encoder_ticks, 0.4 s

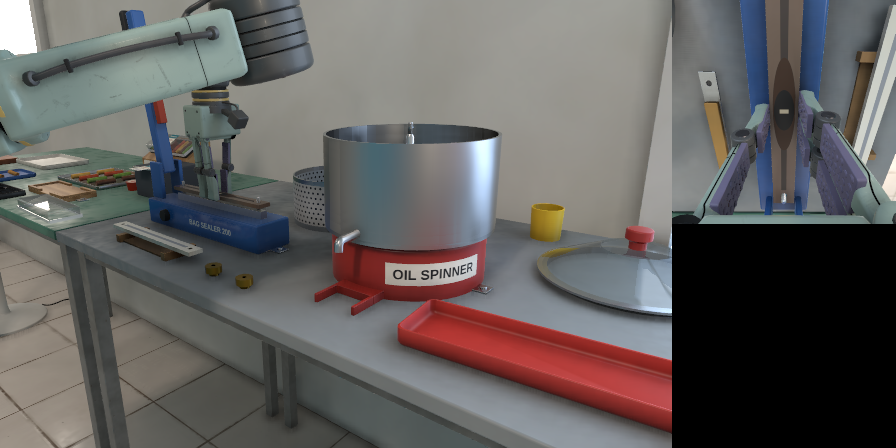R joints 34 104 -87 102 104 -89 -21, 699 159 849, 0 1 -100, -100 0 0, 25. Torso joints 582. Base. Camera 146 -601 1048, 73 63 -29, 65 -76 -2
2434,3227,1057,3211,3232,1030,1804,25,582,0,0,2048

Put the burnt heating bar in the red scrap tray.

2435,3261,1091,3192,3272,999,1795,0,582,0,0,2048
